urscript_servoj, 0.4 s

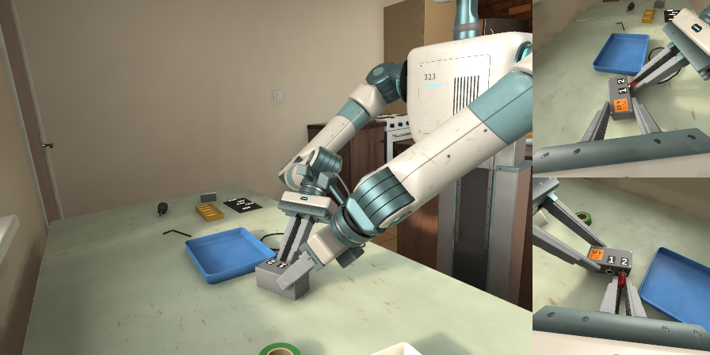R joints 44 24 -56 108 -162 82 49, 701 -72 20, 67 14 -73, 20 -98 0, 16. L joints 96 19 -132 73 -10 28 -83, 738 2 40, 12 -70 -71, -98 -18 1, 50. Torso joints 696. Camera 1128 466 380, -58 -78 -23, -79 61 -8
servoj([0.7715, 0.4185, -0.9856, 1.8934, -2.8214, 1.4353, 0.8603]) # right
rq_move(224) # right
servoj([1.6770, 0.3343, -2.3062, 1.2711, -0.1686, 0.4944, -1.4409]) # left
rq_move(155) # left
set_torso([0.696])

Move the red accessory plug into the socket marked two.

servoj([0.7755, 0.4154, -0.9827, 1.8757, -2.8222, 1.4146, 0.8538]) # right
rq_move(255) # right
servoj([1.6745, 0.3324, -2.3026, 1.2746, -0.1729, 0.5038, -1.4464]) # left
rq_move(176) # left
